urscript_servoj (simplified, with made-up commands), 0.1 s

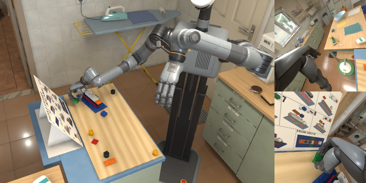R joints -26 28 24 98 5 -63 66, 294 -668 72, 9 1 -100, 17 -99 0, 25, tips 17 25 123, 25 67 125, 6 67 124, -13 42 57. L joints 104 40 -62 76 -107 91 -124, 592 -44 538, 0 0 -100, -100 0 0, 96, tips 17 13 122, 29 -106 123, 6 -107 125, -18 -107 121. Torso joints 831. Camera 1415 114 1191, -75 -25 -62, -35 93 5
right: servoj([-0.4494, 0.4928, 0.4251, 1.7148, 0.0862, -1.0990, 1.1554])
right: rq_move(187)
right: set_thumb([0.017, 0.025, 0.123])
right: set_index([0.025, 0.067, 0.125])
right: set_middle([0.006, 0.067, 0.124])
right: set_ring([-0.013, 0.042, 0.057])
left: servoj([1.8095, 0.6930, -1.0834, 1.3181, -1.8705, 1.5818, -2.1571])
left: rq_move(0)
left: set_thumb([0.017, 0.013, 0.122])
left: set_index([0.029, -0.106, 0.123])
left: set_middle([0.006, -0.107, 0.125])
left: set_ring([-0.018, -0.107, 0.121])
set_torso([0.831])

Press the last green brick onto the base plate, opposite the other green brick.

right: servoj([-0.5177, 0.5257, 0.4263, 1.7396, 0.2024, -0.9862, 1.0137])
right: rq_move(226)
right: set_thumb([0.021, 0.056, 0.112])
right: set_index([0.024, 0.050, 0.119])
right: set_middle([0.006, 0.052, 0.118])
right: set_ring([-0.013, 0.041, 0.057])
